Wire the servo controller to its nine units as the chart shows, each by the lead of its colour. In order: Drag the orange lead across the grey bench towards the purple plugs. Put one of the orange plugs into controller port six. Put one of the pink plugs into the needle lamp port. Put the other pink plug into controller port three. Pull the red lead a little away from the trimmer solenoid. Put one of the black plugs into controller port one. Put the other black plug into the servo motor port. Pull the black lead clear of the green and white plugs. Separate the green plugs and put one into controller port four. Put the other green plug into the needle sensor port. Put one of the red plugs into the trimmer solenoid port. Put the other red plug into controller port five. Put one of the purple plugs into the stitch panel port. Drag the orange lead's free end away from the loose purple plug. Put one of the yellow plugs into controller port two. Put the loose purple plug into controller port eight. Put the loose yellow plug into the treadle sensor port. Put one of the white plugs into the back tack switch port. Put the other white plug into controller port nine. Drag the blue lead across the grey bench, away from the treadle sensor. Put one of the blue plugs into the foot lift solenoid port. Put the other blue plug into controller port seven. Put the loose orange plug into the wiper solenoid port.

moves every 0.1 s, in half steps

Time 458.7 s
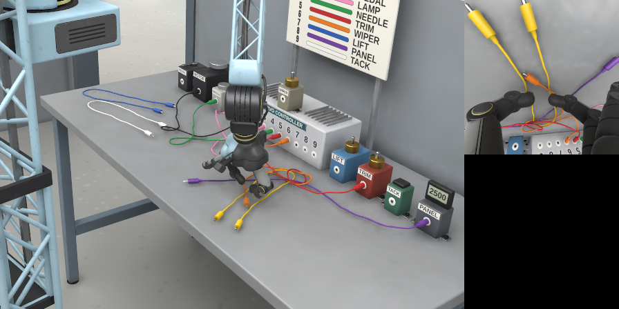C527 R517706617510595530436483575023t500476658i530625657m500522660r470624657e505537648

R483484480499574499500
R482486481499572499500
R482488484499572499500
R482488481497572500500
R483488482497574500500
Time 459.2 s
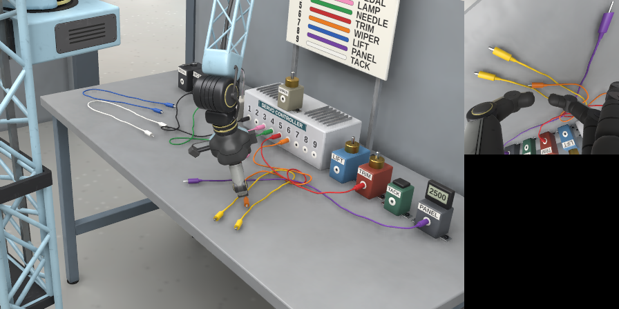C527 R513702612527595515497485599023t500476658i530624658m500522660r470624657e504531648

R483490482497572500500
R483490482497572500500
R482490481497572500500
R483490482497572500500
R483492482497572503500
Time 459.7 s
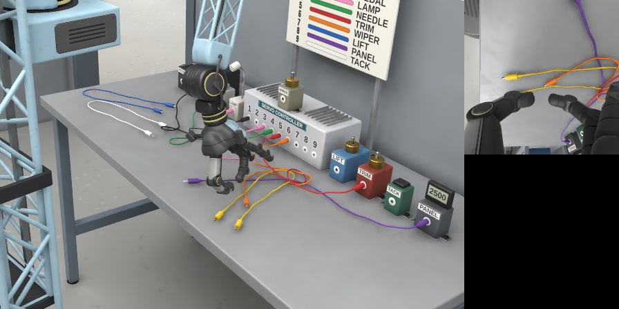C527 R509699606530595494559487579023t500476658i530624658m500522660r470624657e502525649

R485492484497574503500
R486492482497574503500
R485492484497572503500
R483494482497572503500
R485496481500572503500
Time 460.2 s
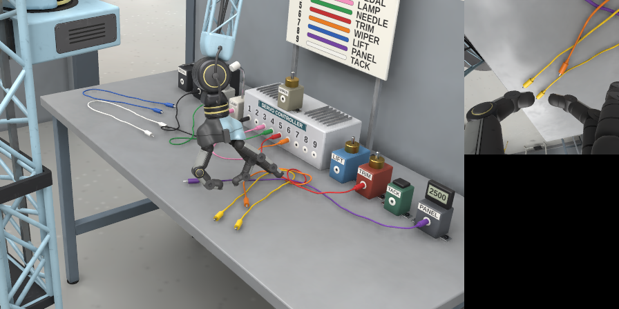C527 R504698601517596476596489525023t500476658i530624658m500522660r470624657e501520648

R486500482500570503500
R486508482500562503500
R488516486500550503500
R494522492500530503500
R498524496499512501500
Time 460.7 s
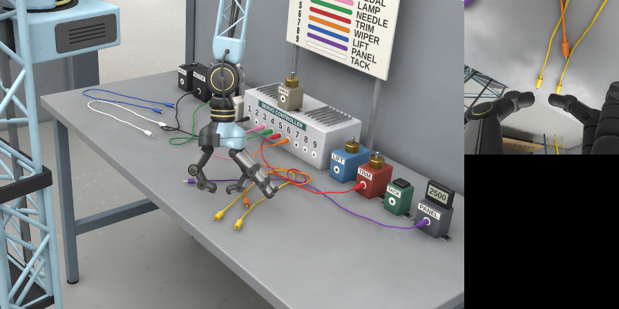C527 R501700597501596471596491475023t500476658i530624658m500522660r470624657e505521644

R499518499499504501500
hold
hold
hold
hold
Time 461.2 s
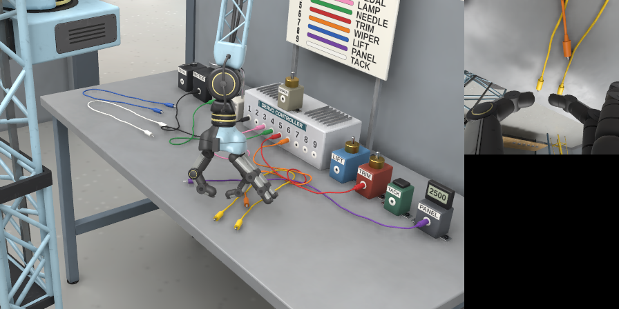C527 R501703597500596471596492473023t500476658i530624658m500522660r470624657e505524644

R501512499500498500500
R503524497500496500500
R503538497500494500500
R503544497499492499500
R500546497
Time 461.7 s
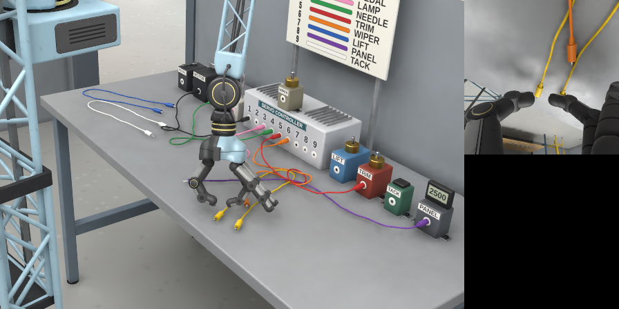C527 R501710596501595470597492477023t500476658i530624658m500522660r470624657e507531645

R501542499501498499500
R499532499
R500520500
Rt500500501
R503510500t500499502
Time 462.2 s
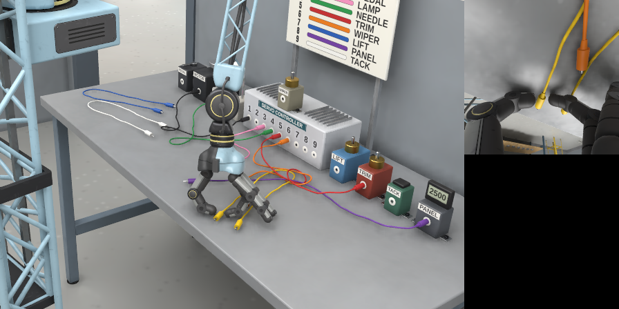C527 R501716596502596471597492478021t500477656i530624658m500522660r470624657e509538643

hold
Rt500498504
Rt500499503m500498500
R504504501t500502503m500495500
R504502501m500495500
